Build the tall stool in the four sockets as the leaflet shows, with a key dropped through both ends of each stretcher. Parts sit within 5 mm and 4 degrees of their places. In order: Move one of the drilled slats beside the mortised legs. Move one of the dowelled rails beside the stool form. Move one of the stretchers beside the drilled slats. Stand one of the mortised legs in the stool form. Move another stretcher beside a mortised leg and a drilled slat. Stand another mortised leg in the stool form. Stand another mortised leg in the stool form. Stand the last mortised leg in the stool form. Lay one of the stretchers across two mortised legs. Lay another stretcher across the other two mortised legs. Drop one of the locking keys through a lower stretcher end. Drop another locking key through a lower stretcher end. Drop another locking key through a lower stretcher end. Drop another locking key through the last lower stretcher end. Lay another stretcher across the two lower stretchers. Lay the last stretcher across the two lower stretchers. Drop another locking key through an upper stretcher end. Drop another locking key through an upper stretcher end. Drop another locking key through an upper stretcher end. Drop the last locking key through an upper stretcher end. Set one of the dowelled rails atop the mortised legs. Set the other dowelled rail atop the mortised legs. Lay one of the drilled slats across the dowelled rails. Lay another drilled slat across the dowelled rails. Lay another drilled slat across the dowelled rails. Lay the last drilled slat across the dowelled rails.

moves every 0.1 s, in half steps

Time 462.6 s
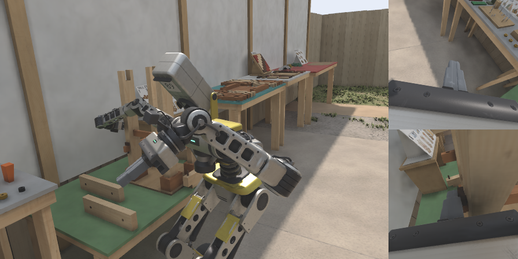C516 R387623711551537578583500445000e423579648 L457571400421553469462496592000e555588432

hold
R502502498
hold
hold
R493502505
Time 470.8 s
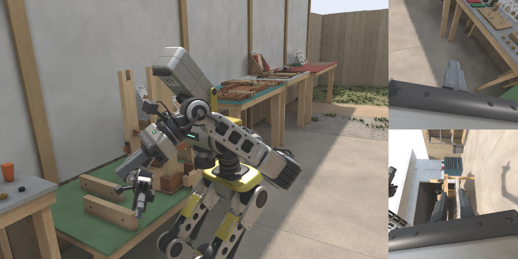C516 R452624456510508401472596505022e422646573 L457566400421553469462496592000e555583432

R500448500e497452495 L500448500e496452499
R500452500e498456498 L500452500e498454500
R500458500e500458500 L500458500e500458500
R500464500e502460502 L500464500e502462500
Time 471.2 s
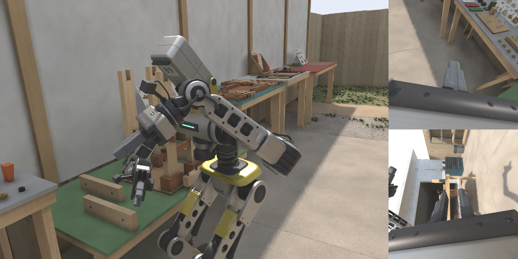C516 R452614456510508401472596505022e422636573 L457555400421553469462496592000e554573432

R500476500e505466505 L500476500e508468501
Re503484505
hold
hold
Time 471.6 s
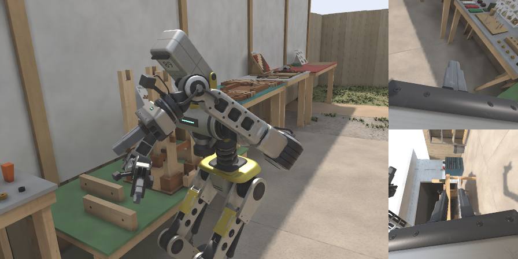C516 R452611456510508401472596505022e422632573 L457553400421553469462496592000e555569432

L500496500
hold
B499500501
B493500504
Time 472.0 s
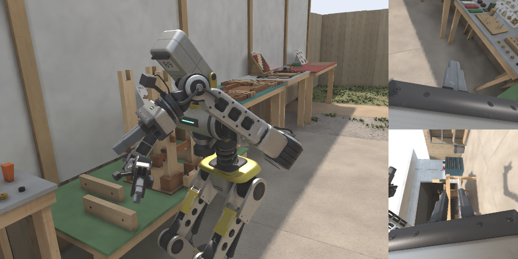C516 R453611456510508401472596505022e422632573 L458552400421553469461496592000e555569432

B483500510
B472500516
B462499521
L504498501 B454499526
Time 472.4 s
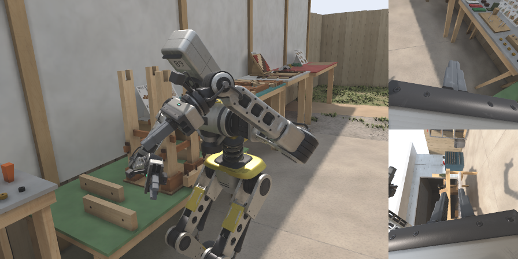C516 R468611462515508402472596503022e430632577 L475552406423553465457496590000e568569441

B446498530
B440498534
B436498536
B434498538
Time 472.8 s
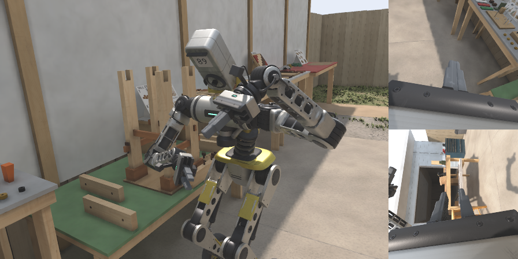C516 R496611476525508404471596500022e446632586 L510552421427553457448496585000e597569465

B433498539
L500500500 B433497539
B435498537
R500500500 B439498534
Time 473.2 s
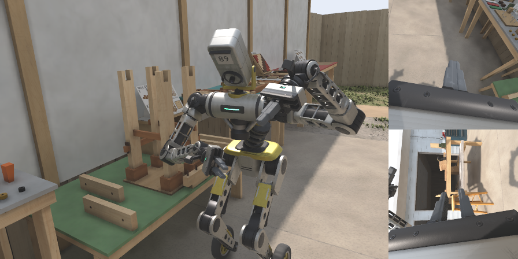C516 R526611495536508407472596497022e463632598 L546552442432552449438496579000e628569495

B446498531
B453498527
B461499522
B470500517
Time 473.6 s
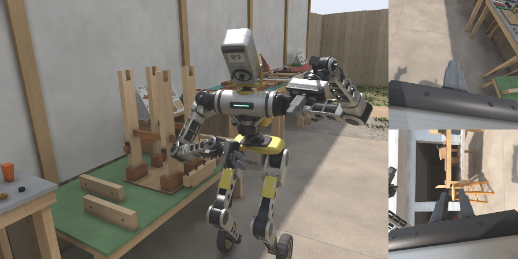C516 R544611510543508410472596495022e475632609 L568552458436552444432496574000e647569520

R498500500 L496502499 B481500511
B491500505
B494500501
B488500499
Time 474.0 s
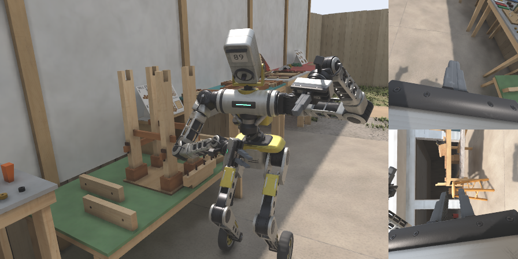C516 R548611513544508411472596495022e478632612 L572553462437553443431496573000e652569527

B477500499
L502496502 B465500499
B455500499
B447500498
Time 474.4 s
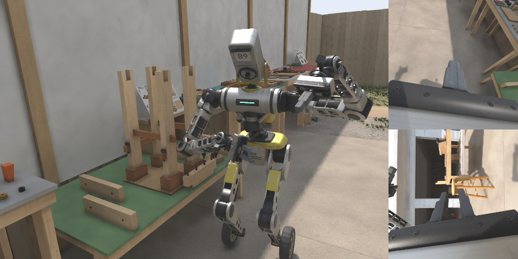C516 R555611527544508411472596495022e484632624 L579552476437553443432496573000e658569538

B441500498
B437501498
R500500500 B434501498
B432500498
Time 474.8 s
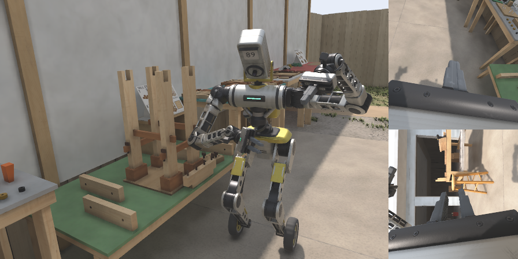C516 R568611552544508410472596495022e497632648 L592552500436553444432496573000e670569561

B433500497
B435500497
B440500498
B445500499
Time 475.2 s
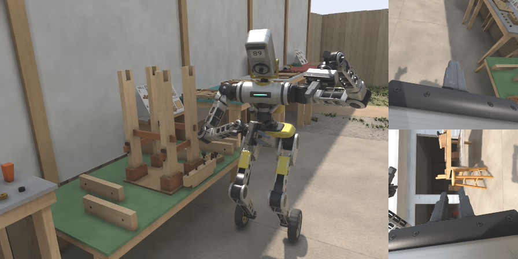C516 R580611576543508410472596495022e510632674 L604552525436552444433496574000e683569585

B453500498
B461500498
B471500499
B481500500
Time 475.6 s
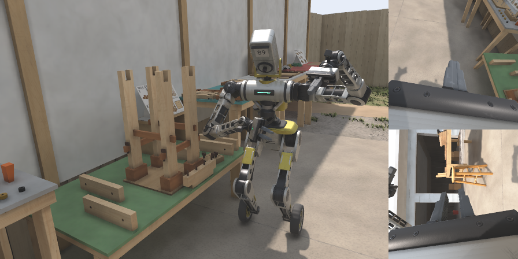C516 R587611590543508410472596495022e519632689 L611552538436552444433497574000e691569600

B492500499
B499500492
B501500477
R498500500 L498500500 B500500460
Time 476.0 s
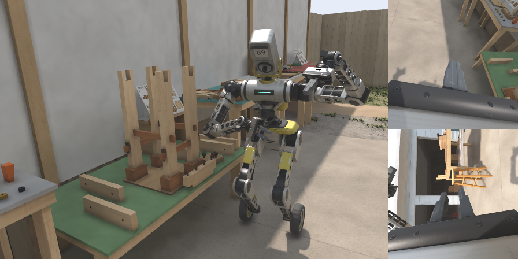C516 R584611591540508409472596496022e519632694 L606552539434553446435496576000e689569600

L496500501 B499500446
R498500502 B499500437
L498500502 B500500434
B500500437
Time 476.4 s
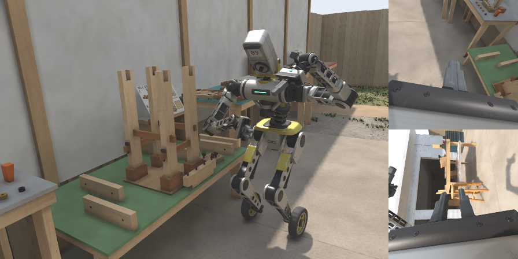C516 R562611599521508403471596502022e519631710 L572552544425553461452496588000e669569587

B500500446
B500500459
L502500498 B500500475
R502500498 L502500498
